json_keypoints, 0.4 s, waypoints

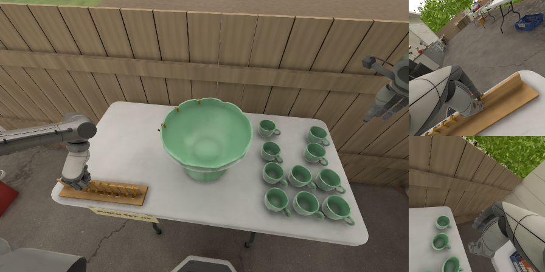R 583 -433 348, 2 1 -100, 63 -78 0, 34, tips 14 25 134, 25 76 136, 6 76 136, -11 77 131. L 384 490 79, -1 0 -100, 100 -1 -1, 1, tips 16 -36 134, 17 -60 135, 7 -47 79, -11 -43 70. Base. Head 7 50. Camera 131 9 727, 63 8 -77, 12 -99 0
{"right": {"points": [581.3, -434.7, 467.7, 566.1, -411.9, 347.7, 600.5, -454.1, 347.7], "thumb": [14.4, 25.3, 134.0], "index": [25.2, 75.6, 135.5], "middle": [6.5, 76.2, 135.6], "ring": [-11.4, 76.5, 131.5]}, "left": {"points": [385.5, 489.6, 198.6, 395.1, 489.6, 78.5, 373.8, 489.8, 78.7], "thumb": [16.2, -36.2, 133.9], "index": [17.4, -60.3, 135.3], "middle": [6.5, -47.1, 79.0], "ring": [-11.0, -43.3, 70.1]}, "base": [0.0, 0.0, 0.000], "head": [0.119, 0.878]}

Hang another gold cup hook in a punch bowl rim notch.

{"right": {"points": [581.3, -434.9, 467.6, 566.2, -412.0, 347.7, 600.6, -454.2, 347.6], "thumb": [14.6, 24.7, 134.1], "middle": [6.2, 75.8, 135.8], "ring": [-11.4, 77.2, 131.4]}, "left": {"points": [385.5, 489.6, 202.7, 394.7, 489.6, 82.6, 374.4, 489.8, 82.8], "thumb": [17.0, -48.6, 130.5], "index": [19.4, -47.8, 131.7], "middle": [6.5, -47.1, 74.7], "ring": [-11.0, -43.3, 65.8]}}
